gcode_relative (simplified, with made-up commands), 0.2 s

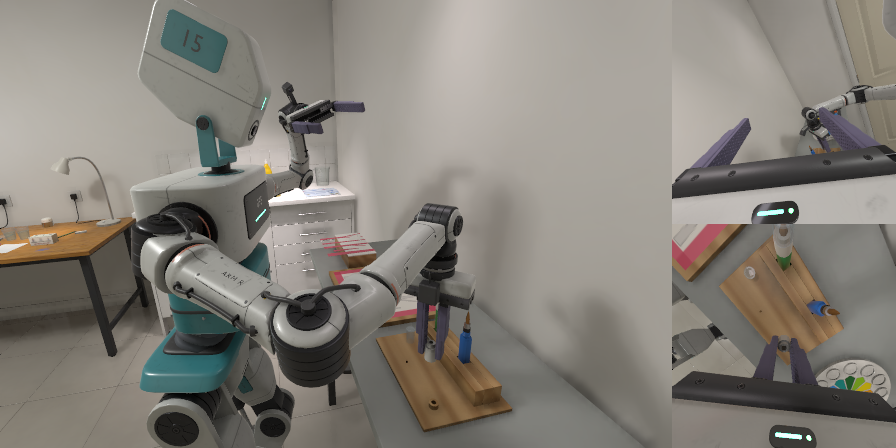R 507 -201 950, 0 0 -100, 84 -54 0, 22. L 344 116 1392, 59 -80 -7, -77 -54 -35, 128. Base. Camera 343 -720 1374, -2 95 -30, 100 1 -4

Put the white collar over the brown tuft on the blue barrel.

T1 G91 G1 X15.0 Y1.8 Z19.8 A0.1 B-0.1 C8.5 S16.0
